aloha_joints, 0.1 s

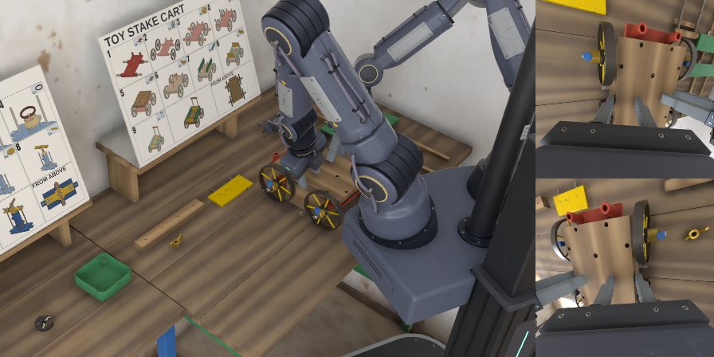R joints -18 57 21 102 -27 33 31, 368 111 907, -13 33 -94, 39 -85 -35, 38. L joints 28 22 8 138 -2 10 4, 319 213 908, 17 -33 -93, 38 -85 37, 38. Torso joints 575. Base. Camera -785 908 1967, 68 -36 -64, -43 -90 6
[0.486, 0.390, 0.145, 2.411, -0.036, 0.174, 0.076, 0.34, -0.306, 0.998, 0.364, 1.774, -0.471, 0.573, 0.538, 0.34, 0.575, 0.000, 0.000, 0.000]

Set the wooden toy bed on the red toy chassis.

[0.510, 0.422, 0.167, 2.410, -0.031, 0.146, 0.059, 0.33, -0.302, 1.018, 0.366, 1.773, -0.470, 0.547, 0.532, 0.33, 0.575, 0.000, 0.000, 0.000]
